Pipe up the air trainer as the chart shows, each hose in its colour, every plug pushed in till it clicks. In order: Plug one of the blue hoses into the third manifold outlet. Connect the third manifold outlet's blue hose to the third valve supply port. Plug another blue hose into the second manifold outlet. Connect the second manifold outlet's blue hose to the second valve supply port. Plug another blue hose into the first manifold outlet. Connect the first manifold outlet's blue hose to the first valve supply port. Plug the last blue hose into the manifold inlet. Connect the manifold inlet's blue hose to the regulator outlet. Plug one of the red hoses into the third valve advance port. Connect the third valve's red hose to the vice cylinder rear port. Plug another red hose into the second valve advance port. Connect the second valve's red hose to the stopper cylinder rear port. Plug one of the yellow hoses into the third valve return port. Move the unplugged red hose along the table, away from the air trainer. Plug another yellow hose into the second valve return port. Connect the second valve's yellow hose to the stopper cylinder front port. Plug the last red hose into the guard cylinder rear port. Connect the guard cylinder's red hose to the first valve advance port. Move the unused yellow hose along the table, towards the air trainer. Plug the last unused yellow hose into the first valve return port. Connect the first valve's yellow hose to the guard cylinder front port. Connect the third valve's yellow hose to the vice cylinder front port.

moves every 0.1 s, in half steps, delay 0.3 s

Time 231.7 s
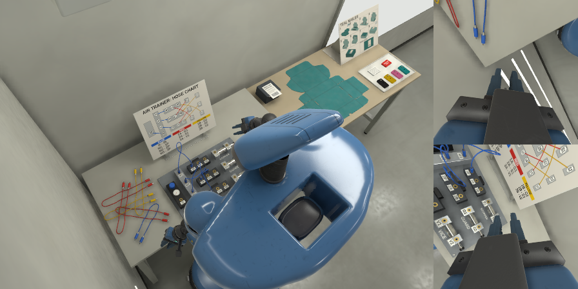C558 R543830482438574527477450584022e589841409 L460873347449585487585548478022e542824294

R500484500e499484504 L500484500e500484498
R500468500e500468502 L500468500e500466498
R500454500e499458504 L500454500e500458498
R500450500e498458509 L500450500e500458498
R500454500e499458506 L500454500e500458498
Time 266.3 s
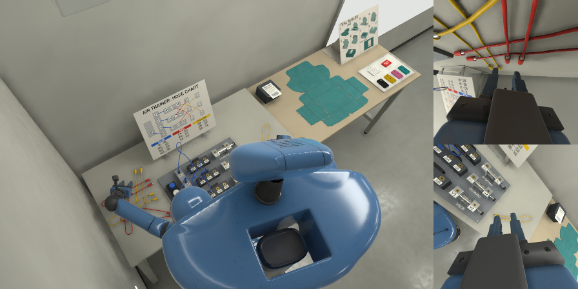C558 R585832463453574548510450586022e601843377 L402883430504567574400500505033e471838351

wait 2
L500500500502498500490
L500504498508494500500
L502506498514490499500
L502506500516488499500
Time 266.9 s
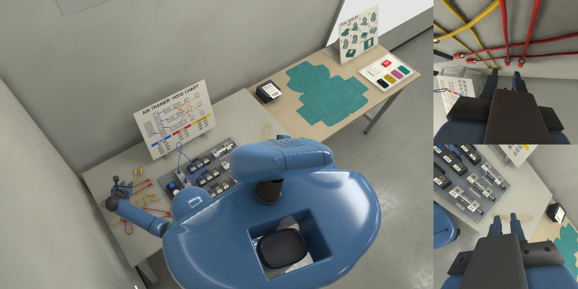C558 R585832463453574548510450586022e601843377 L402884430504567574400500506033e471838351

L502506500515488501500
L502508498515488501500
L500508498
L500510500
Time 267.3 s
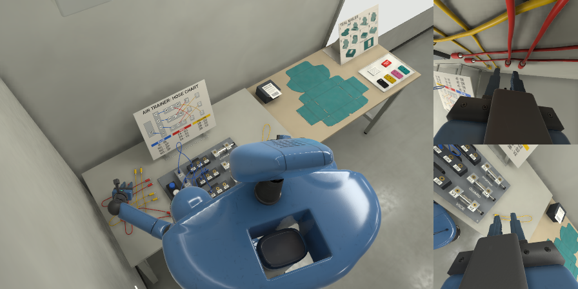C558 R585832463453574548510450586022e601843377 L403885430499560580400500499023e474839349

L500510500
L500510500
L500510500
L500510500
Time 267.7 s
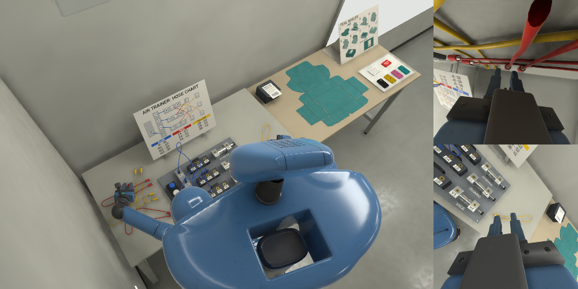C558 R585832463453574548510450586022e601843377 L403887430495555583400500494023e477840348

L500506500
hold
L500504500500500500477
hold
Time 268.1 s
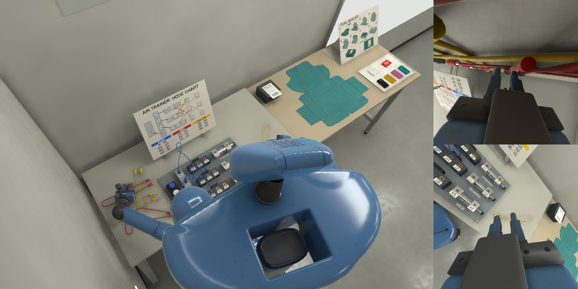C558 R585832463453574548510450586022e601843377 L403890430495555584400500494023e477840348

hold
hold
hold
hold
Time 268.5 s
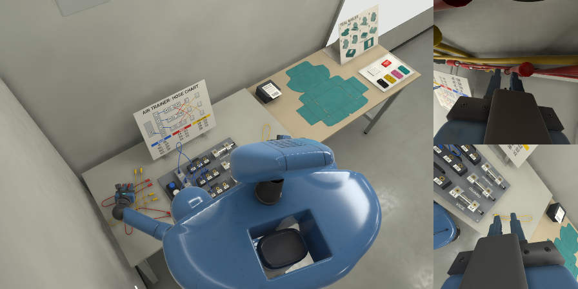C558 R585832463453574548510450586022e601843377 L403890430495554584400500494023e476840348

hold
hold
L500492498
L499478494
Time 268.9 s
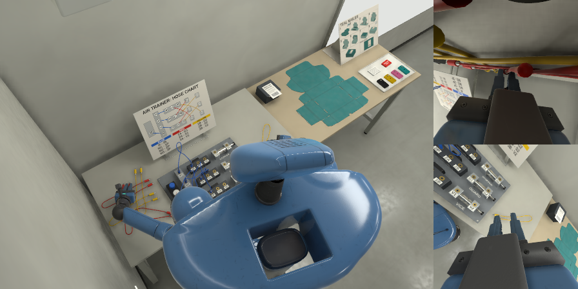C558 R585832463453574548510450586022e601843377 L403890430495554584400500494012e476840348

L498458490
L499442486496502503500
L500434480480510522500
L501432473463520542500
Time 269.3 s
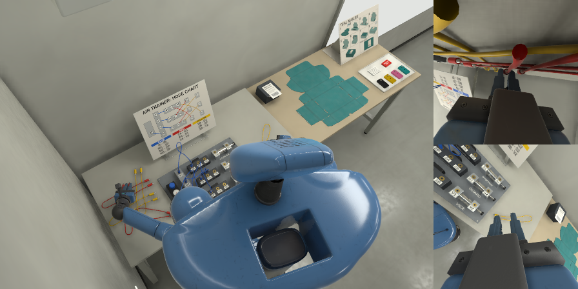C558 R585832463453574548510450586022e601843377 L403887430495555584400500494012e477840347

L501430465456520545500
L502434459453514542500
L505438452450508538500
L506440444446504537500
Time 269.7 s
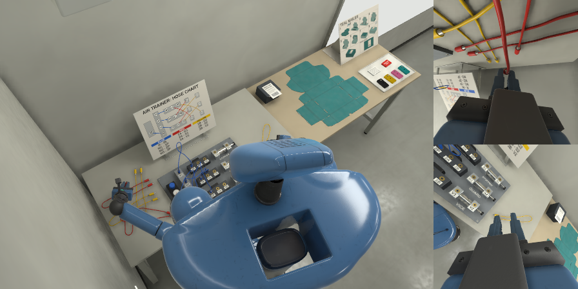C558 R585832463453574548510450586022e601843377 L403874425490565575402483502012e480841346

L508440437446496537500
L512440433448488536500
L514442426450484536500
L517444421450480538500
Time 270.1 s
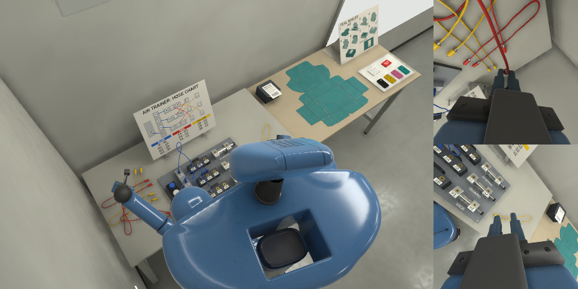C558 R585832463453574548510450586022e601843377 L403860414472583548411458521012e483841347

L519446419453476540500
L521448417455474541500
L523448416455474541500
L525446418457476541500
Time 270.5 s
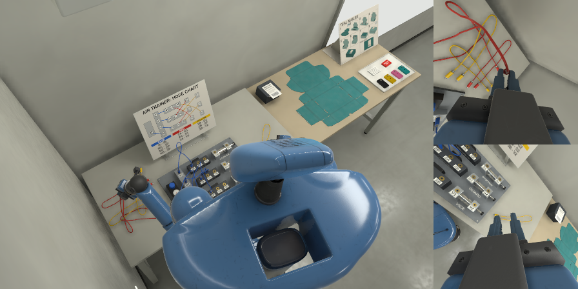C558 R585832463453574548510450586022e601843377 L406847398445583512423444530012e488842346

L524446422459476540500
L525446428463478540500
L524444436468480535500
L522444443472480532500
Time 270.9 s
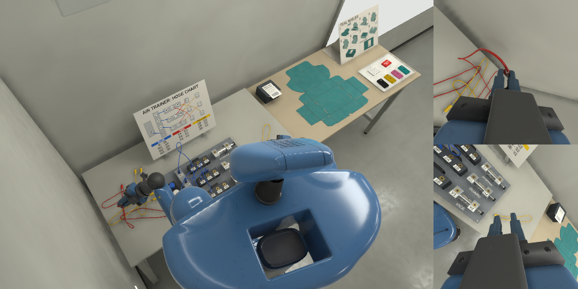C558 R585832463453574548510450586022e601843377 L411835380424560475436433536012e496843340

L521442449477480531500
L520440455481482530500
L519440460487482527500
L518438464491480526500
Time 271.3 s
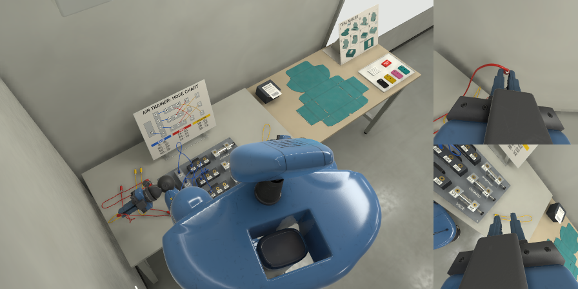C558 R585832463453574548510450586022e601843377 L417823365417529452449426544012e500843333

L516434468493478526500
L515432473493478526500
L516432477495478525500
L515432481497478527500
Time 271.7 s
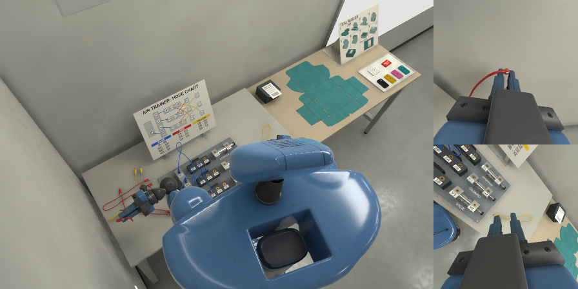C558 R585832463453574548510450586022e601843377 L421809356422506438458421545012e501843331

L513432485499476527500
L514430489501474526500
L513430491501474524500
L511430494503474524500
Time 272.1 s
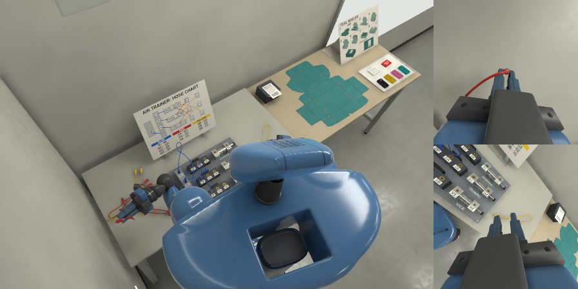C558 R585832463453574548510450586022e601843377 L424794351433490426467415541012e498843337

L510432498505474524500
L510432500506476523500
L509432502509478525500
L507432503511480524500
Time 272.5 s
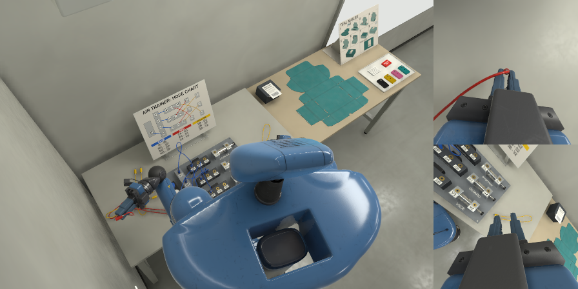C558 R585832463453574548510450586022e601843377 L427779349453480414477409534012e490842349

L507432505519486525500
L505434505525492526500
L503442506525496522500
L503452504519500517500
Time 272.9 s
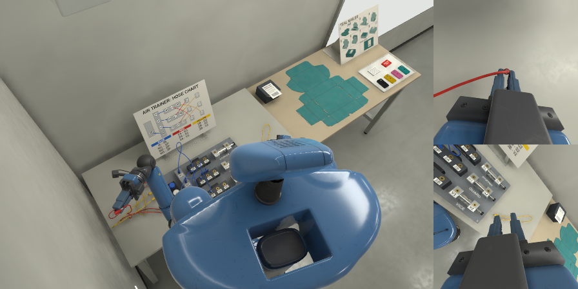C558 R585832463453574548510450586022e601843377 L429764349472480406489404524012e477837364

L502464502512500512500
L500478502505500505500
L500490500
hold
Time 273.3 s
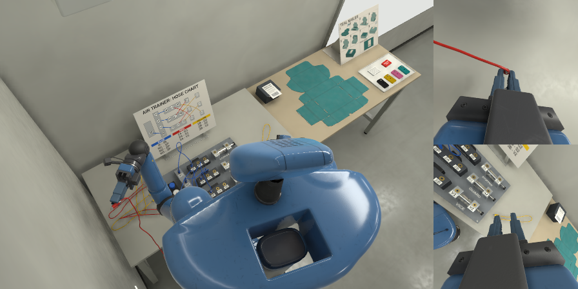C558 R585832463453574548510450586022e601843377 L430751351478493403504400506012e465826380

hold
hold
hold
hold
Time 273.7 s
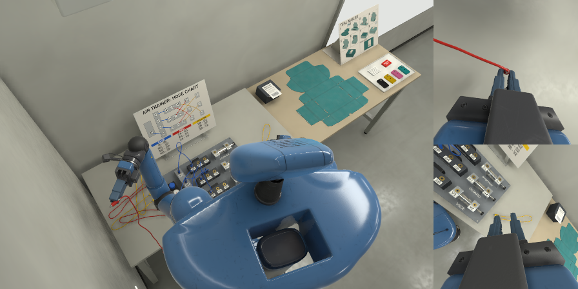C558 R585832463453574548510450586022e601843377 L430748351478495402507400504012e463824382

hold
hold
hold
hold
